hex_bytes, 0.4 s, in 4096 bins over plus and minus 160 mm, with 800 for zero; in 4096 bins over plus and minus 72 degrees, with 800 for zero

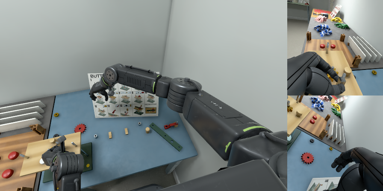R -221 558 417, -4 100 -2, -99 -4 10, 46, tips 13 10 104, 20 68 105, 5 69 105, -9 34 55, -18 33 50. L -358 583 185, -19 67 71, 93 -10 35, 1, tips 14 -29 104, 14 -47 105, 6 -38 52, -8 -36 47, -18 -35 42. Base. Camera 809, 0 79 62, 100 0 0

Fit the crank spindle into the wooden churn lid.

8008008008008008006FA8008008008008008008008008008008008008008008007DC8267E1800800800FF07F4804803800800800800800800800800800800800800800800800
